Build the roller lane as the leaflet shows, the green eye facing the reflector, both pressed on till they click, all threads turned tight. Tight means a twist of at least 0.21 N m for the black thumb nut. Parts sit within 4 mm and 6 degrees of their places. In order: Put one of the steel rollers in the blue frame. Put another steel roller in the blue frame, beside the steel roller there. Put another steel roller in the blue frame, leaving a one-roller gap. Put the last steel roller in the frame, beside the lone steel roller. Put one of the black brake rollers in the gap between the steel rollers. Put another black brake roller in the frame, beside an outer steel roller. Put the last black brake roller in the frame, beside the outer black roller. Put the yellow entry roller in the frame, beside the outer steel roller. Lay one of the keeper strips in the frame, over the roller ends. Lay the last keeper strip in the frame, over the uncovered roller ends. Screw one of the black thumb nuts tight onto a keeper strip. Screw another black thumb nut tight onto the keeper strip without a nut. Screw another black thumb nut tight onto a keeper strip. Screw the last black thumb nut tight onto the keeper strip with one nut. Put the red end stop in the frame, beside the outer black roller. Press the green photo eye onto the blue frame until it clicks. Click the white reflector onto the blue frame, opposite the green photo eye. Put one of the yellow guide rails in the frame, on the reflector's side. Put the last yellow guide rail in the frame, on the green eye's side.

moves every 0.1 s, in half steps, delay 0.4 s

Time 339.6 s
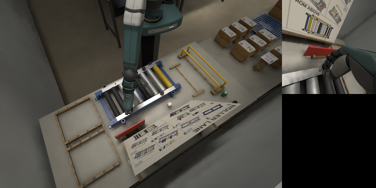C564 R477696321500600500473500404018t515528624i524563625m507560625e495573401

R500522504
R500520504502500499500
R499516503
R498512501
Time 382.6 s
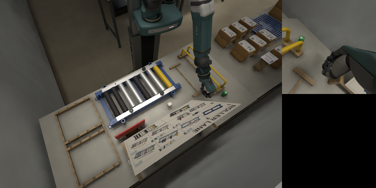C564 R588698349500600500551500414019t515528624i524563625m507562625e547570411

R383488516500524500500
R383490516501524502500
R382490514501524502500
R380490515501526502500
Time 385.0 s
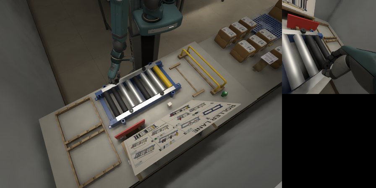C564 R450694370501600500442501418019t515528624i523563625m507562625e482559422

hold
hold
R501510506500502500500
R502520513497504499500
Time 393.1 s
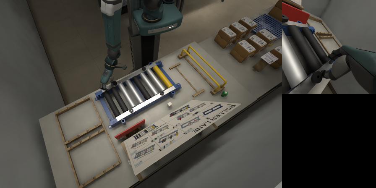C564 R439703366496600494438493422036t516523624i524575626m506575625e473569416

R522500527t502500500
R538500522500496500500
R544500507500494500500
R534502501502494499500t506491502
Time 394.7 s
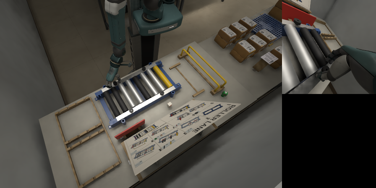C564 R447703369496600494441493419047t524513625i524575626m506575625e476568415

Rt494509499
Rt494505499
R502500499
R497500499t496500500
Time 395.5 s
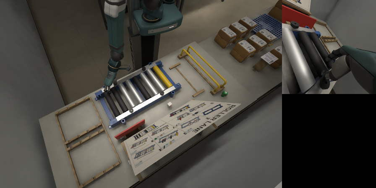C564 R445703361496600494443493418036t514524624i524575626m506575625e477569413

R488500526500506500500t502498500
Rt502498500
hold
hold
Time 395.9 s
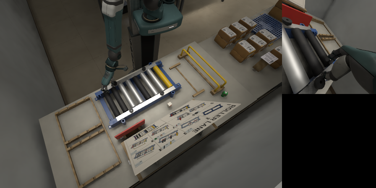C564 R439704364496600494439493421038t513521624i524575626m506575625e473570415

R510500515t502499500
R523500529
R538500523500496500500
R548502507500492500500t504492501
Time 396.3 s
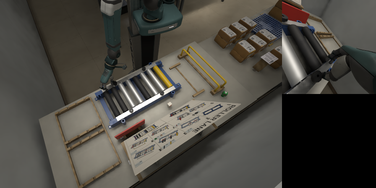C564 R439704366496600494438493422040t514520624i524575626m506575625e473569416

R540500482500490500500t507494501
R528502466500490500500t513494502
R508500458t522496502
R485498456t524506501
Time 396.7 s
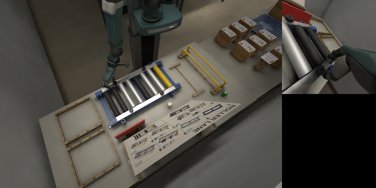C564 R444703370496600494440493420037t505523623i524575626m506575625e475568416

R461500470499506498500t515513500
R453500499499508498500t503507500
R462498523500510500500t494503500
R478500537500510500500t491501500
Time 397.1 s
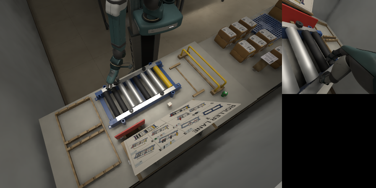C564 R447703362496600494444493418047t520513625i524575626m506575625e477569413

R499502543t490498500
R519502542t492495500
R538502528501496502500t494491501
R547502506500492500500t499489501
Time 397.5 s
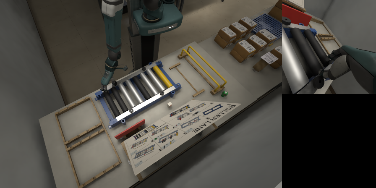C564 R439703364496600494438493421036t521524624i524575626m506575625e474569415

R539502480500490500500t502493501
R527502464500490500500t509494501
R503500456t510501501
R481498458t510507501
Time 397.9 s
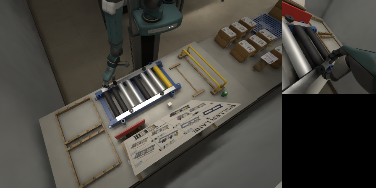C564 R445703370496600494440493421039t505520623i524575626m506575625e475568416

R463498471498504501500t507514500
R456500493500508500500t501517500
R461500517500508500500t495516499
R474500533500508500500t492510499
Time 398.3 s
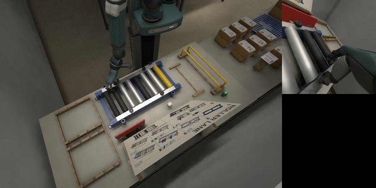C564 R447704363496600494443493418055t518505625i524575626m506575625e477569414

R490500525t493503499
R498500510t495501500
Rt498496500
Rt500494501
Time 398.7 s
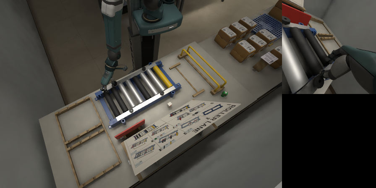C564 R439703365496600494438493422035t519524624i524575626m506575625e473570415

R500496500
R496480497501498502500
R497468495503492505500
R515476504510476515500
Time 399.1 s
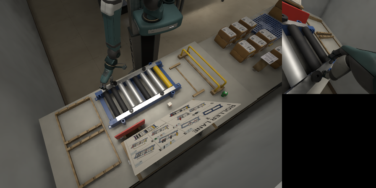C564 R438703366496600494438493422037t515522624i524575626m506575625e473569416

R537494515519458524500
R549504523522448531500
R547510523520448532500
R536522518516460523500
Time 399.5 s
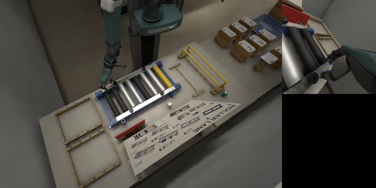C564 R439699366491600497444493417040t515520625i524575626m506575625e475566418

R523532511510476515500
R511524504505488506500
R504510500
hold
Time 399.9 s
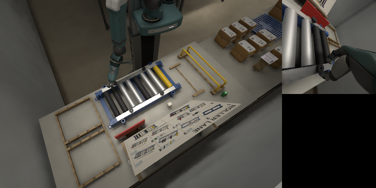C564 R447701371470595504477497403040t515520625i524575626m506575625e479565416

R500502500
hold
Ri500501500
hold
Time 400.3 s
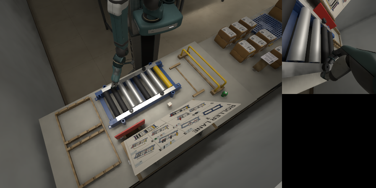C564 R449704371467594505482499402040t515520625i524574626m506575625e478568414

Rt505501500i495497500m498498500
Ri493496500
Ri493495499
Ri499499500
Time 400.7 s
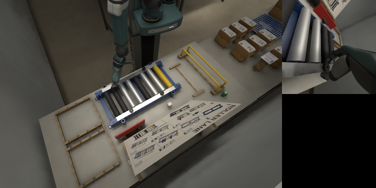C564 R449704371467594505482499402040t515520625i524574625m506575625e478568414

Rt501500500i503502500
Ri504503500
hold
hold
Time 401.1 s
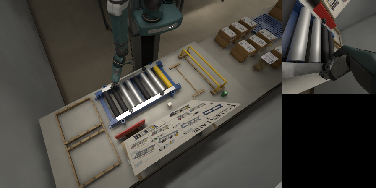C564 R448704371467594505482499402036t520520625i517570625m504573625e478568414

hold
hold
Rt500515500i501489501m500487501
Rt502532494i500477493m501478491
Rt503537488i500477493m501478490
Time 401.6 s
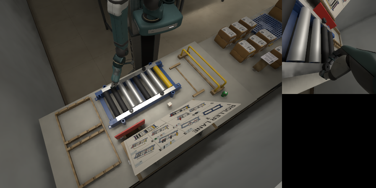C564 R448704371467594505482499402037t520520625i521573625m504573625e478568414

Rt504542480i499478491m501480488
Ri498478490m500480487
hold
Rt505541480m502481487
hold
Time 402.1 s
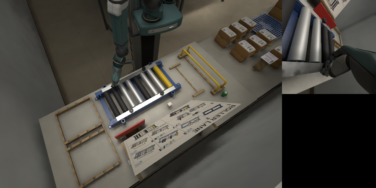C564 R448704372468594505482499402018t520528626i523563624m505559622e478568414

Rm500480487
hold
hold
hold
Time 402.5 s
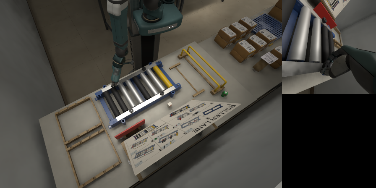C564 R448704372468594506482500402017t521528625i522562624m505558622e478568414

R499498498495510494500
R497498499493520486500
R496498497491530478500
R495498498489538474500
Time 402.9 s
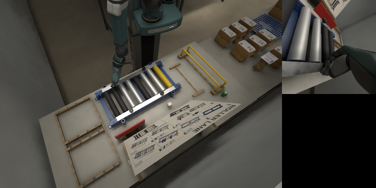C564 R448704372468594506482500402017t521528625i522562624m504558622e478568414

R496498500487542473500
R496498500485542474500
R496498502483544475500
R495500503481544476500
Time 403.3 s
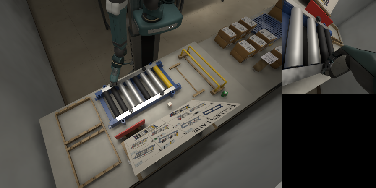C564 R448704372483598506464499407017t518527625i522561624m504558621e477567415

R496500506480544477500
R496502506478544478500
R497502508476542478500
R497502508474542479500
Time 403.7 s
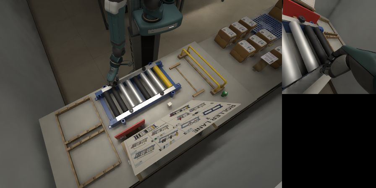C564 R448704371501600497438499421016t523528625i521559623m504558621e476567416

R497504508473540482500
R496504511473538482500
R497504508478530487500
R496502506481522489500
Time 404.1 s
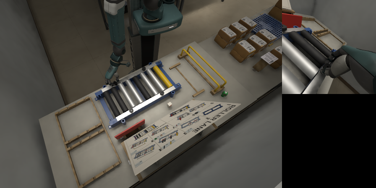C564 R448704371512597479418498443016t520528625i522559623m504559620e474569416

R498502505490514494500
hold
hold
Rt506520494i499498498m501494497
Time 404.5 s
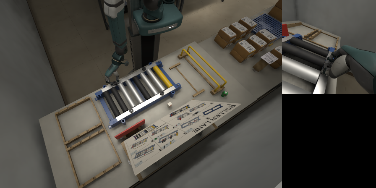C564 R448705372515591461408498461016t518528625i522559623m504559620e472571415

Rt508482499i499511499m500512499
Rt512480498i498511498m501511497
Rt513481498i497511498m501511497
Rt503489499i500511499m500512500
R498500501t494499501i501504502m499506505
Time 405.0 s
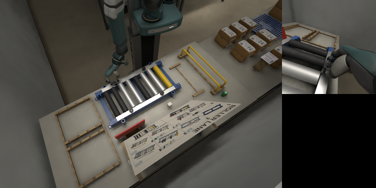C564 R448705372515590460407499463018t518528625i522562623m504560619e472571415

Rt491508501i501499503m499499505
Rt493511501m500495505
Ri500497502m500497504
Rt498505500
